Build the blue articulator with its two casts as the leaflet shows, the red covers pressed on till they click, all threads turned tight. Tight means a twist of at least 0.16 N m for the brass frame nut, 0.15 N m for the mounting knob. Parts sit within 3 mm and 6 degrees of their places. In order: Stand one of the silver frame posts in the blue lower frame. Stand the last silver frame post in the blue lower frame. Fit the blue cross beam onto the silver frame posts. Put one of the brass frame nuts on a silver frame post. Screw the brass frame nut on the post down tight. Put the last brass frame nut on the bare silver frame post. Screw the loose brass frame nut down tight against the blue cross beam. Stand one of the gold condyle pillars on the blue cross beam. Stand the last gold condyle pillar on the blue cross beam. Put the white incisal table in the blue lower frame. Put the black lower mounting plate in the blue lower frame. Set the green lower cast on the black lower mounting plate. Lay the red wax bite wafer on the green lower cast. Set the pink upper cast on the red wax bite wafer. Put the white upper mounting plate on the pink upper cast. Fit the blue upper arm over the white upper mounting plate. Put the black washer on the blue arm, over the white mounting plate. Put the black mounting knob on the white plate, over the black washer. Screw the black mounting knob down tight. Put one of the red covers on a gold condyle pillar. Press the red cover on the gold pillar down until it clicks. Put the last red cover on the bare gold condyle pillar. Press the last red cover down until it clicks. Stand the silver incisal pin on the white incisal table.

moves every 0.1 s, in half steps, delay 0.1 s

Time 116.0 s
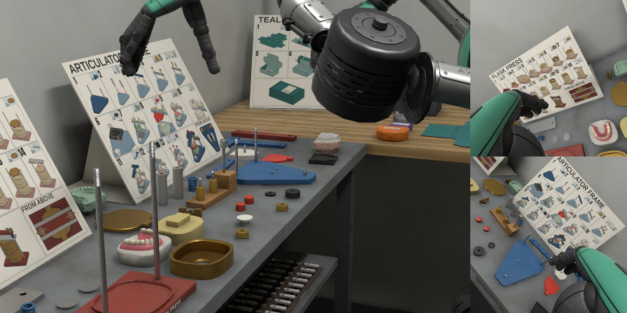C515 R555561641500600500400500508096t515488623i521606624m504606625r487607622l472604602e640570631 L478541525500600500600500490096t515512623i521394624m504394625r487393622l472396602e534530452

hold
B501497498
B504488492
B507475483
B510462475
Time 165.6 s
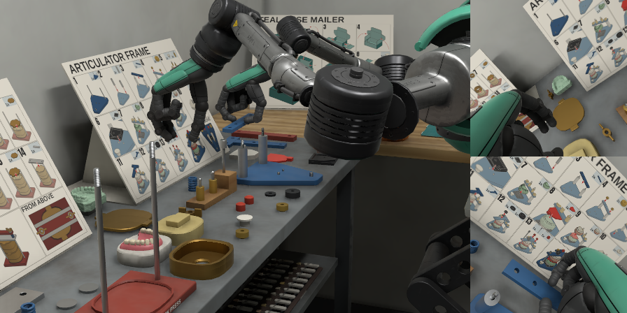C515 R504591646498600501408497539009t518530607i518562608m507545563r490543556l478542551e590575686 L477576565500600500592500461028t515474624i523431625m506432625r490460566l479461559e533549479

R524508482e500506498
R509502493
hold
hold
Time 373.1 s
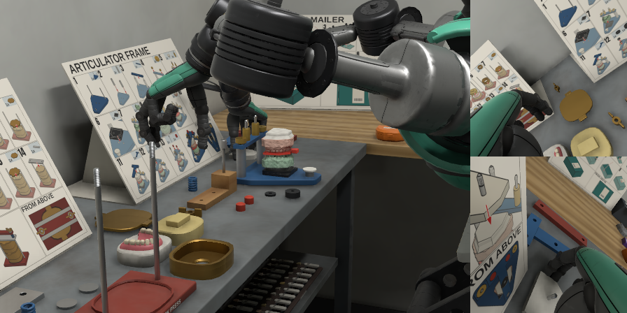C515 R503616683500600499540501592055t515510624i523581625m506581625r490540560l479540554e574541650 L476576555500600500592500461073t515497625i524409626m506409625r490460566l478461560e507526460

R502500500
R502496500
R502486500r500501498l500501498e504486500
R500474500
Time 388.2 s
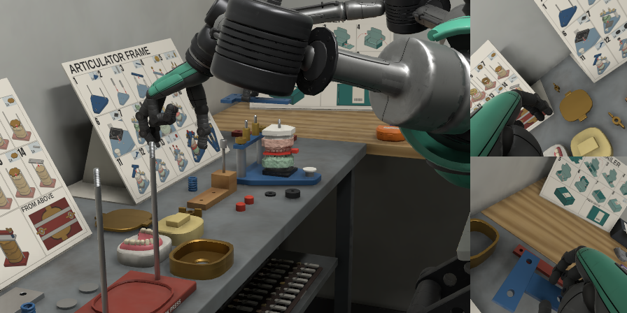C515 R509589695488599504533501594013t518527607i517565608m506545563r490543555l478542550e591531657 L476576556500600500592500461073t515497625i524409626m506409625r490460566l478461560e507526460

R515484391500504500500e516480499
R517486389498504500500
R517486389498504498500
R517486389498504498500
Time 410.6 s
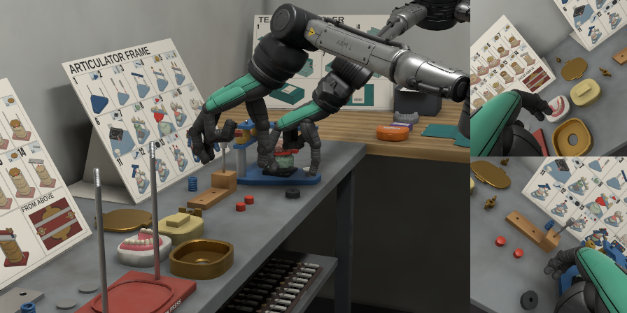C515 R527604607500600500409500541063t515508624i524586625m506586625r490540566l479539559e604531658 L499576528500600500592500461073t515497625i524409626m506409625r490460566l478461560e572540450

R498550500i500488500m500488500
R500544500t500510500i500488500m500488500
R500534500t500510500i500488500m500488500
R500522500t500510500i500495500m500495500
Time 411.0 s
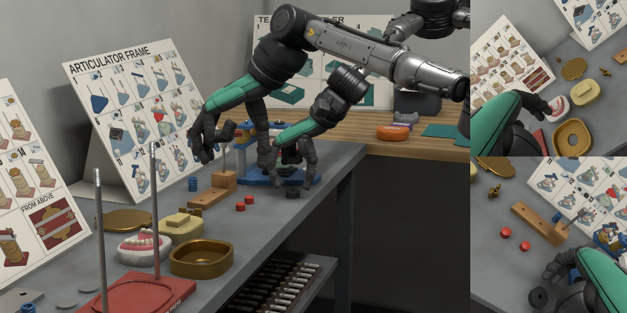C515 R527612607502600499409502541039t515520625i524573626m506574626r490540566l479539559e603535658 L499576528500600500592500461073t515497625i524409626m506409625r490460566l478461560e572540450

R500512500t500503500i500494500m500494500e498500498
Rt500504500
Rt500504499i500496499m500496499r500500499
Rt501511497i499496499m500496498r500500497l500500498
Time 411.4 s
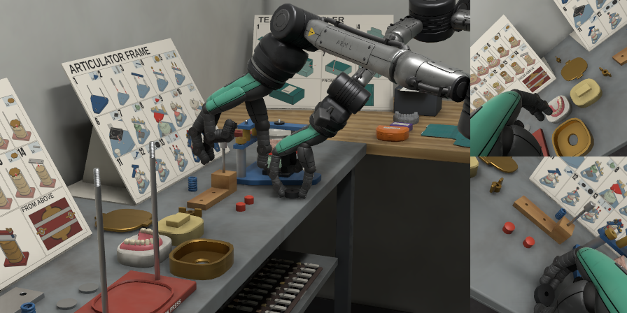C515 R527616607502600499409502541024t515527625i524565626m506566626r490540566l479539559e602536657 L499576528500600500592500461073t515497625i524409626m506409625r490460566l478461560e572540450

hold
Rt501511497i499495499m500494498r500500497l501500497
Rr500500497
Ri500493498l501501497
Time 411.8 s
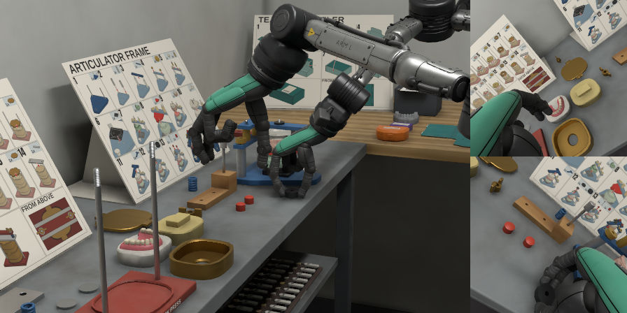C515 R527616607502600499409502541022t516529624i523565626m506566625r490540562l479539556e602536657 L499576528500600500592500461073t515497625i524409626m506409625r490460566l478461560e572540450

Rr500500497
hold
Ri499495499r500501497l500500498
hold
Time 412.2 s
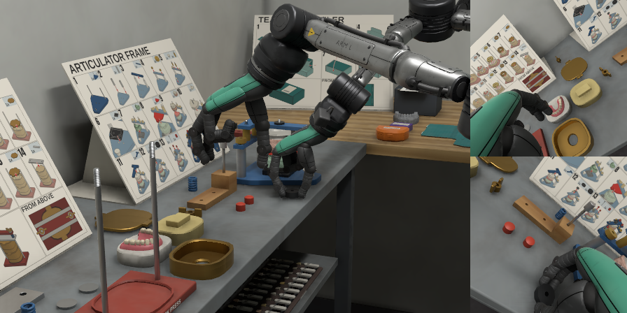C515 R527616607502600499409502541022t515528624i524564625m506565625r490540559l479540554e602536657 L499576528500600500592500461073t515497625i524409626m506409625r490460566l478461560e572540450

hold
Rt500511497r500501498l500501498 Lt500502500i499498500m500505499
Lt500506500i496493500m499523491
Lt501511499i494488499m499543470
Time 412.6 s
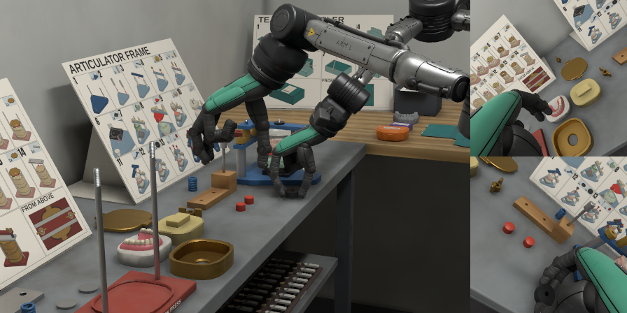C515 R527616607502600499409502541022t515528624i524564626m506565625r490542557l479541552e602536657 L499576528500600500592500461073t515500625i522406626m506417623r490460566l478461560e572540450

Rr499501499l500501499 Lt501512498i494488498m500539455
Lt500509498i495493498
Lt500505499i497497499m501506482
Lm501502493
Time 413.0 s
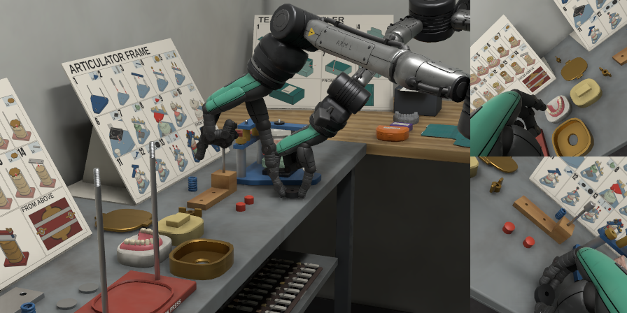C515 R527616607502600499409502541022t515528624i524564626m506566625r490542556l478542551e602536657 L499576528500600500592500461071t515512623i516395624m506456579r490460566l478461560e572540450

Lm501500495
Lm500500496
hold
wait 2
Rt501510498r500501500
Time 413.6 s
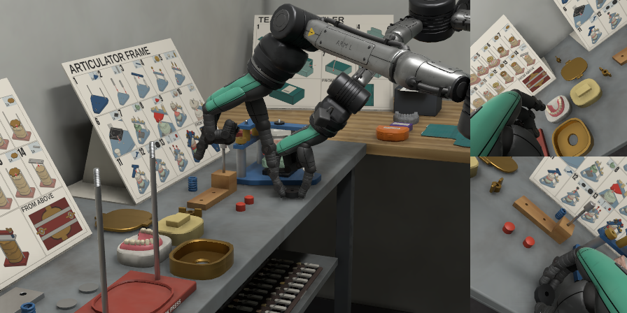C515 R527616607502600499409502541022t515528624i524564626m506566625r490542556l478542551e602536657 L499576528500600500592500461072t515512623i515394624m506457575r490460566l478461560e572540450

hold
Lt500496501i500504501
R500498500 L499500510504496498500t500498501i500502501
R500496500 L496504522510492495500
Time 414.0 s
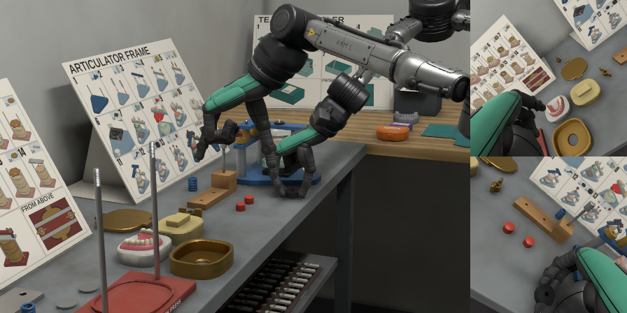C515 R527616607502600499409502541022t515528624i524564626m506565625r490543556l478542551e602536657 L499576529500600501592500461068t515510623i515397624m506457575r490460566l478461560e572540450

R500488500t501509498i499496499m500495498 L493506538519488492500i500499500
R502480500t501508498 L490508549527484490500
R502468500 L493508556531482491500
R502458502 L495510556531482491500
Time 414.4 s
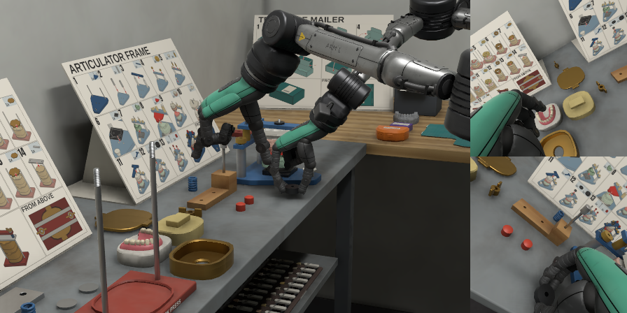C515 R527612607501600499409502541022t515528624i524564626m506565625r490543556l478542551e603534658 L497578539506598518596500471069t515510624i515396624m506457575r490460566l478461560e568540453

R499442512t501509498 L497510558531482493500
R496426526t501510498e523464514 L499510558533480495500
R494420544e532462521 L503510558533480495500e489498509
R493422556e538468525 L505510557533482495500
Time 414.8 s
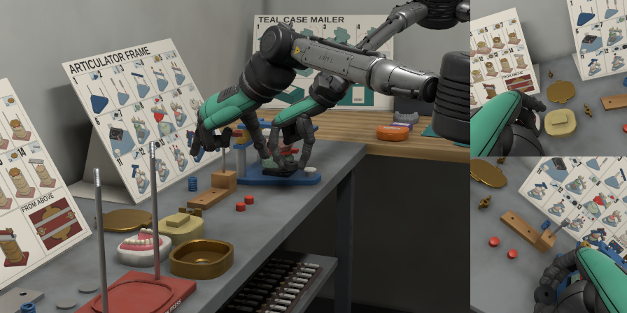C515 R526598612501600499409502541022t516528625i524564626m506565625r490543556l478542551e607528661 L497580552506591541599500485069t515510624i515396624m506457575r490460566l478461560e565540456

R493424564t500509498e538474525 L507510557532482497500
R492426568502500500500t500508498m500496499 L511514557532482499500
R492436572 L513514555532480499500
R489450577 L515512555534480499500
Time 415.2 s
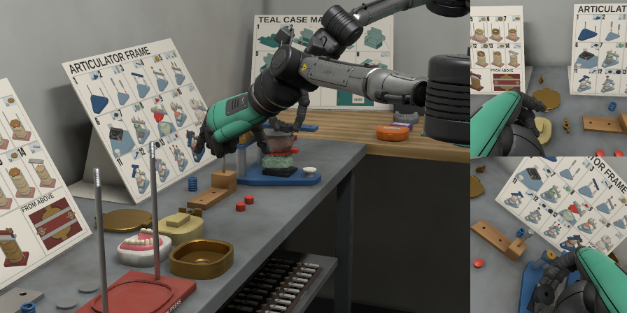C515 R524583626501600500409501541022t515528625i524564626m506565625r490543556l478542551e615524666 L498582564501579561600500498069t515510624i515396624m506457575r490460566l478461560e563541458

R492474574l500500501 L519512556534480501500
R493492562 L523512556532482503500
R495502540502500500500t501507498 L527514556532482503500
Re504498502 L528514553534480503500
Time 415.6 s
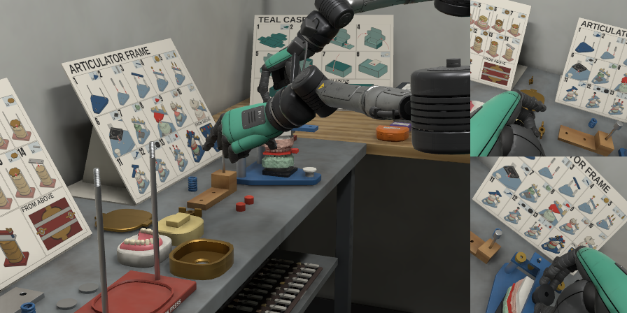C515 R523580638501600500409501541022t515528624i524564626m506565626r490543556l478542551e619525670 L502584577491563577599500511069t515510624i515396624m506457575r490460566l478461560e559546462

Rt501508498 L530514553534480505500
Rt500510498 L534512551534482507500
Rt500511497i499495498m500495498 L538514551534482507500
L538514551533482509500e482568549
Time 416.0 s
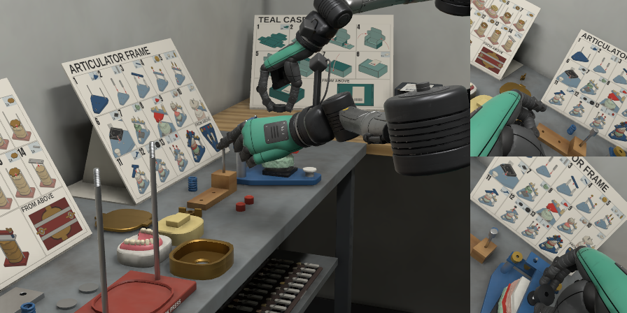C515 R522580639501600500409501541022t515528624i524564625m506565626r490543556l478542551e619524670 L509586588478543587597500525069t515510624i515396624m506457575r490460566l478461560e554554469

L540514550531480511500e487586553
Rt501512497m500494498 L542514548531480511500e499600558
Rt501514497i499493499m500493498l500500499 L546514546531482511500e515616561
Rt501515496 L546514544531482513500e537630563
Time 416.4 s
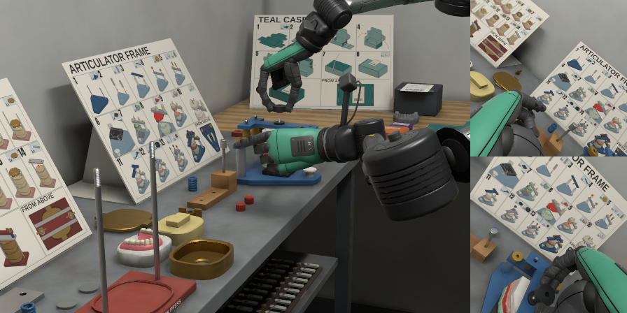C515 R522580639501600500409501541022t515528624i523564625m506565625r490543556l478542551e619524670 L517588598464521591593500537069t515510624i515396624m506457575r490460566l478461560e554574481

R502500500t501514496m500492497 L545522540529482512500e561636563
Rt501512497i499494498m500493497 L541530536527482512500e583630559
Rt501509498i499495498m500494498 L530542523517486509500e589606544
Rt501508498m499495498 L517550511509492507500e582580523
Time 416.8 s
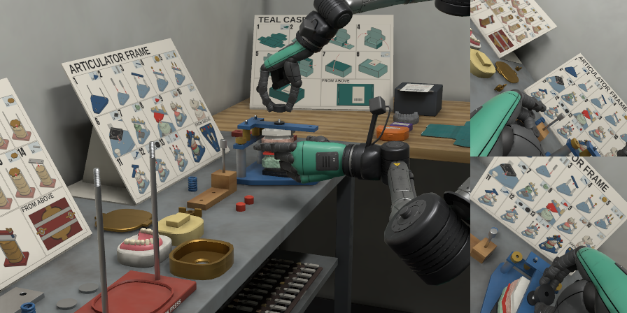C515 R523580639501600500409501541021t515528624i523564625m507565625r490543556l478542551e620524670 L525593606453502588588500548069t515510624i515396624m506457574r490460566l478461560e569600493

Ri500496499 L516538525e570560532
L526520554e561552559
Rt501511497 L528504569e554540571
Ri499495499 L527500562e547530564
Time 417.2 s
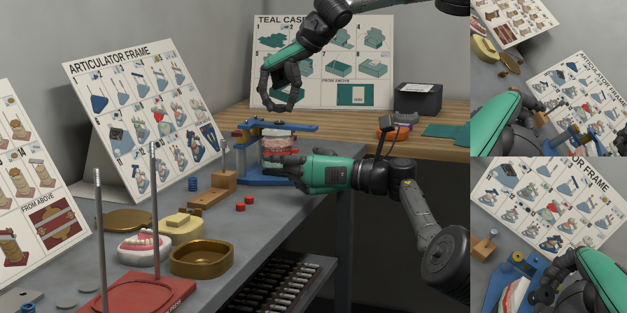C515 R522580639501600500409501541022t516528624i524564625m506565625r490543556l478542551e620524670 L529598615451500587587500549069t515510624i515396624m506457574r490460566l478461560e582611503

L519498540e531516541
Rm500494498 Le515508517
hold
hold
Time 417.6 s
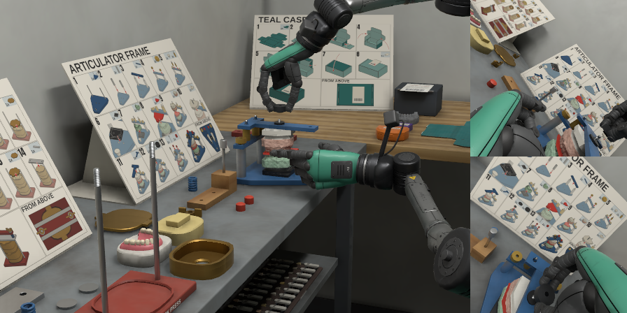C515 R522580639501600500409501541022t516528624i524564626m506565625r490543556l478542551e620525670 L531598620451500587587500549069t515510624i515396624m506457574r490460566l478461560e586613509

Rt500510498
hold
hold
hold
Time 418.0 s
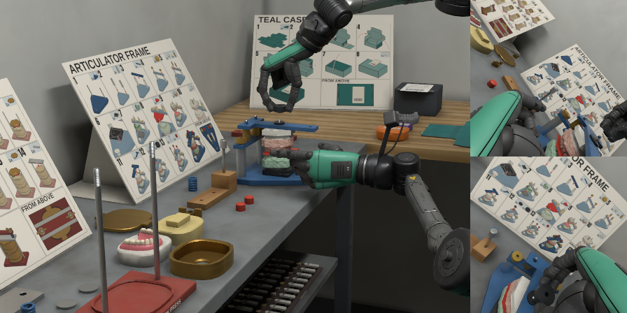C515 R522580639501600500409501541022t515528624i524564626m506565625r490543556l478542551e620524670 L531598620451500587587500549069t515510624i515396624m506457574r490460566l478461560e586613509

Rt501509498i499496499m500495499 L488498523t500497501i500504501
Rt501508498m500496499 L476498548498500498500t500496501i500505501
L469496562t500495501i500505501
Rt500507498i500497499l501500501 L469500560t500494501i500505501m500500499
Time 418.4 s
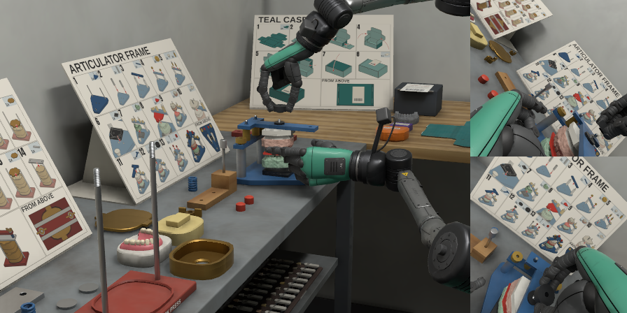C515 R522580639501600500409501541022t515527624i523564626m506565626r490543556l478542551e620524670 L527598628451500587587500549063t515506625i515401625m506457575r490460566l478461560e584612517

L474500550t500499500i500501500m501500500
Rr500499501 L481498537t500498501i500504501m500500499
Rt500509498i499496499 L488498521t500492501i500509501m500500497r500499498l501500498e488488521
Rt501511498i499495499m500495498 L493500513t500500499i500498499m499500500r500499500l501500500
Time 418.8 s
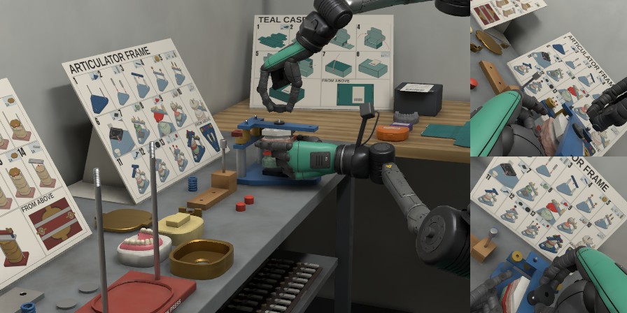C515 R522580639501600500409501541022t515527624i524564625m506565626r490542557l478541551e620524670 L523598636451500587587500549056t515502626i515406627m506456573r490460566l479461559e582609525

Rr500501499 Lm500500501r500500501
Rm500494498 Lr500500501l500500501
Rt500509498m500495498 Li500498500
Rt500508498i499496499 Lm500500501
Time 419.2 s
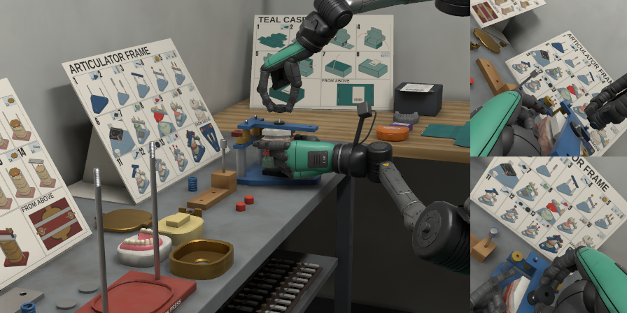C515 R522580639501600500409501541022t515528625i524564626m506565626r490543556l478541551e620524670 L522598637451501587587500549060t515504624i515402625m506457574r490460566l479461560e582609526

Rt500506499i500497499m500496499 Lt500496500i500505500
Rr500499501 Lt500494500
Rt500506499m500497499l501500501 Lt500494500i500505500
Ri499498499r500499502 Lt500494500i500505500
Rt500505499l500499502 Lt500494500i500506500
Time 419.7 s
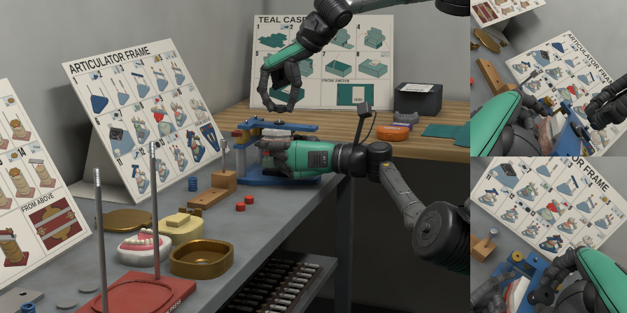C515 R522580639501600500409501541022t515527625i524564625m506565626r490542557l479541552e620524670 L522598637451501587587500549051t515498624i515407625m506457574r490460566l479461560e582609526

Lt500494500i500505500
Rt501507498 Lt500494500i500505500
Rt501508498 Lt499500500i500501500
Rt501509497i500497499m500496498r500500499l501500499 Lt500493500i500507500m500500499l500500499
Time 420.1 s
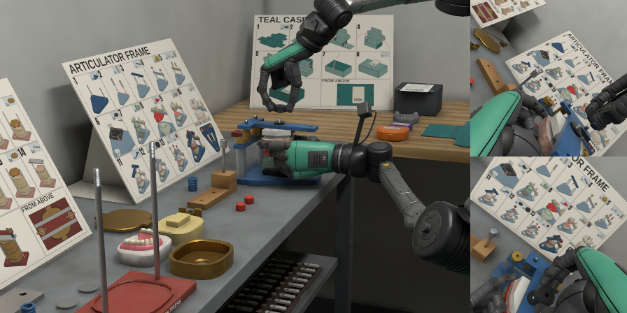C515 R522580639501600500409501541022t515527625i523564625m506565626r490542559l478540553e620524670 L522598637451501587587500549044t515494624i515412625m506457574r490460566l479461560e582609526

Rt500510498i500495499m500495498l501501499 Lt500486500i500513500m500500497r500500497l500500497
Rt500511498i499494499m500494498r500501498l500501498 Lt501480499i501519499l501500497
Rt501514496i499493498m500492497 Lm500500497r500500497
Rt501514496r500501498 Li501519499m500500497r500500497l501499497
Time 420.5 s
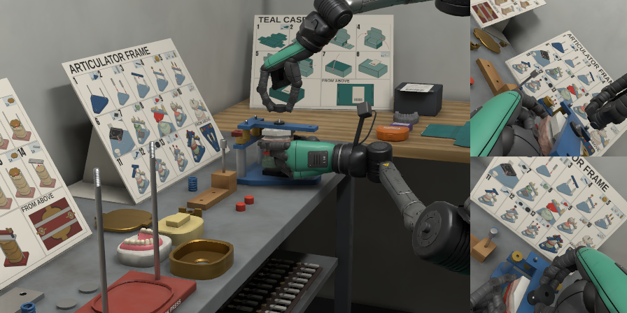C515 R522580639501600500409501541022t515528625i524564625m506565625r490543557l478541552e620524670 L522598637451501587587500549042t515492624i515414625m506457572r490460563l479461557e582609526

Rt501511497i499495499m500494498 Lm500500497
Rt501510498 Lm500500497r500500497
Lm500500497r500500497l500500498
Rt500509498
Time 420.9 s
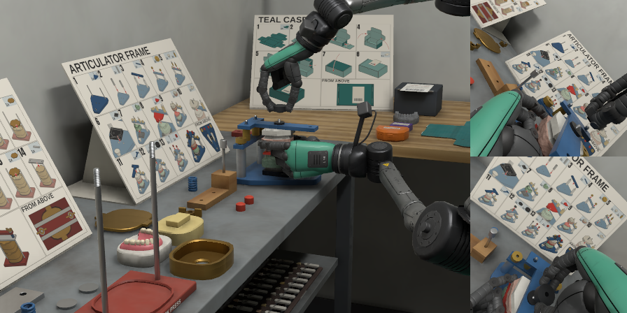C515 R522580639501600500409501541021t515528624i524564625m506565625r490543556l478541551e620524670 L522598637451501587587500549042t515493624i515414625m506456568r491460561l479460555e582609526

Rt500509498i500496499m500495498 Lm500500497r499499497l500500498
Rt500508498i500497499m500496498
Rt500507498
Rr500499501l501500501 Lm500499498r500499499l500499499
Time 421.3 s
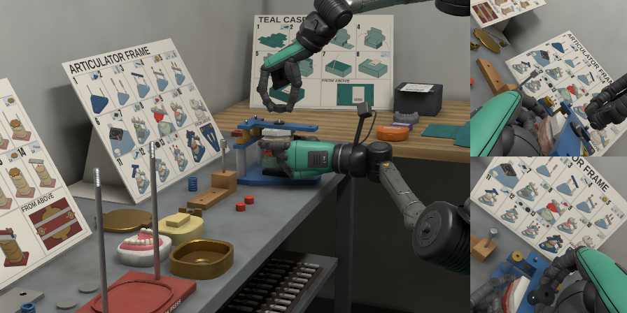C515 R522580639501600500409501541022t515527625i524564625m506565625r490543556l478541551e620524670 L522598637451501587587500549042t515493624i515414625m506456565r490459557l479460552e582609526

Rm500496499
Rt501511498i499496499m500495499 L500496500
Rt501512497i499495499m500494498r500500499 L500494500m500499499r500499499l500499499
Rt501512497l500500499
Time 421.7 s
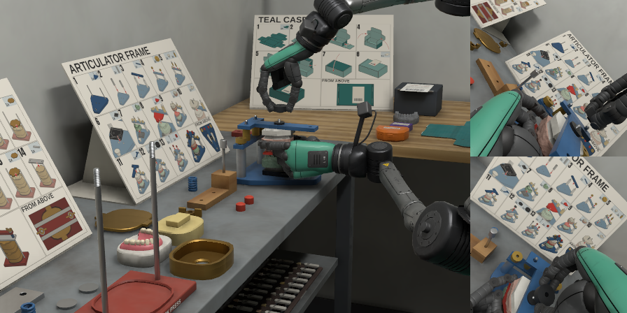C515 R522580639501600500409501541022t515528624i524564625m506565626r490542557l479541552e620524670 L522598637451501587587500549043t515493624i514414625m506455563r490458557l478459551e582609526

Rt501510498
Rt501509498i499496499r499501499
Rt501508498m500495498
Rt501508498i499497499
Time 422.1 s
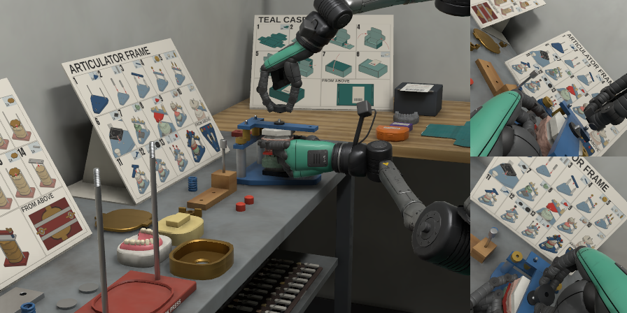C515 R522580639501600500409501541022t515528624i524564626m506565625r490543556l478541551e620524670 L522597637451501587587500549043t514492624i514414625m506455563r490458556l478458551e582609526

R500502500500500502500t500507499m500496499
R498506498r500500501
R498508498498500502500t500509498l500500501
R500508498t501508498
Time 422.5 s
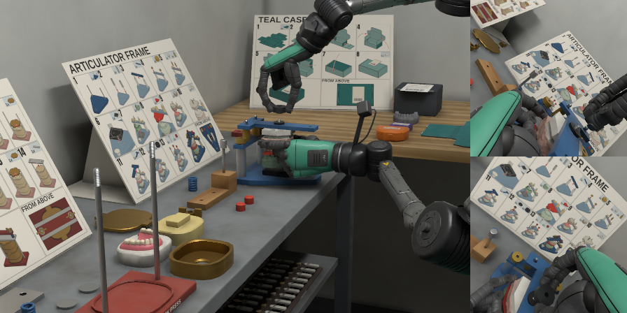C515 R522581639500600500409500541022t515527625i523564625m506565626r490543556l478541551e619525670 L522597637451501587587500549043t514492624i514414625m506455563r490458556l478458551e582609526

R500508500t501507498
R500510498i500497499r500499501l501500501
R500508498
R502506498t500508498
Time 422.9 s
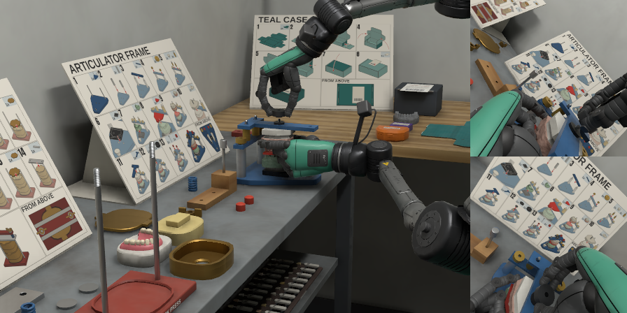C515 R522583638500600499409500541022t516527624i524564625m506565626r490542557l478541552e619526670 L522597637451501587587500549043t514492624i514414625m506455563r490458556l478458551e581609526

R502506500t500510498i499496499m500495498r500500499
R500506500r500501499l500500499
R500504500t501510498r500501498
R500502500
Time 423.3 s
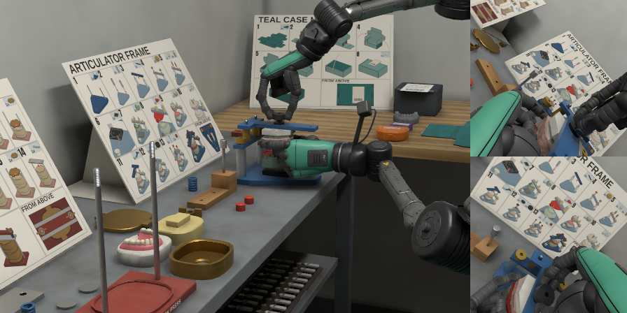C515 R522584638500600499409500541022t515527624i524564625m507565625r490543557l478541552e619526670 L522597637451501587587500549043t514492624i514414625m506455563r490458556l478458551e581609526

Rt501509498
R502502500
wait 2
R500502498500506500500
R500502498502514500500
